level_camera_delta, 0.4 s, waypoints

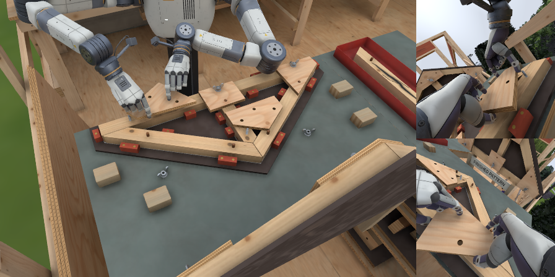R -209 718 665, 13 99 11, 65 0 -76, 46, tips 15 5 125, 15 87 125, 6 45 63, -10 42 56, -22 41 51. L -117 724 731, -7 82 -57, 11 57 81, 32, tips 15 -14 125, 15 -79 125, 6 -44 75, -10 -40 67, -21 -39 60. Camera 817, 1 80 60, 100 -1 0

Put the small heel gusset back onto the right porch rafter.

R446501476500537500485t500509500i501491500m500500500r500500500l500500500 L461501441500538501498t500499500i499500500m500500500r500500499l500500499
